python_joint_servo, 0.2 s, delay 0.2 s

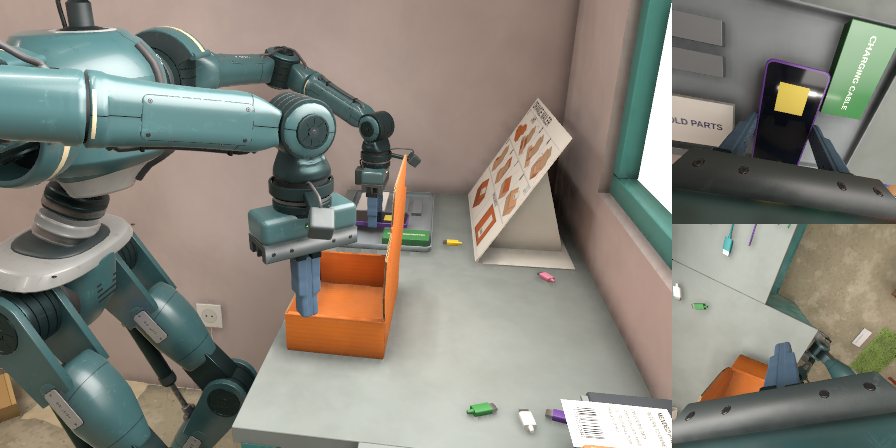R joints 114 53 -118 100 -77 79 -90, 471 -282 182, 1 1 -100, -74 -67 -1, 0. L joints 83 69 -104 96 85 -70 30, 435 395 32, 0 0 -100, 2 -100 0, 71. Torso joints 342. Base. Camera 646 -848 519, -22 90 -37, 97 23 -1
right.servo_j([1.998, 0.929, -2.067, 1.744, -1.346, 1.377, -1.578])
right.gripper.move(0.000)
left.servo_j([1.450, 1.201, -1.818, 1.678, 1.482, -1.222, 0.516])
left.gripper.move(0.071)
torso.move(0.342)
base.move(0.000, 0.000, 0.000)

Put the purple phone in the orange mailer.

right.servo_j([1.999, 0.929, -2.067, 1.745, -1.346, 1.377, -1.577])
left.servo_j([1.544, 1.229, -1.743, 1.788, 1.516, -1.381, 0.342])
left.gripper.move(0.065)
